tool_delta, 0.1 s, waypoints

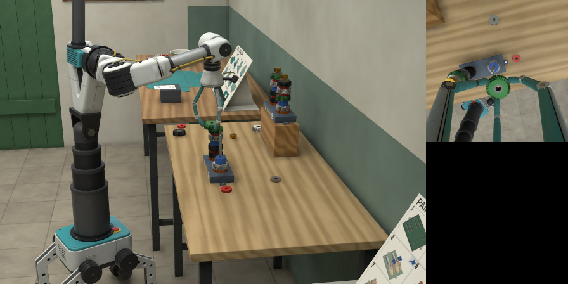R -2 697 2098, 0 100 0, -59 0 -81, 51, tips 0 -29 198, 29 17 199, -28 17 199. Base. Camera 917, 0 34 94, 100 0 0

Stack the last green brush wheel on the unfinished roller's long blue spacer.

R513478504500500500485t500518496i473486492m527488492 B500500500
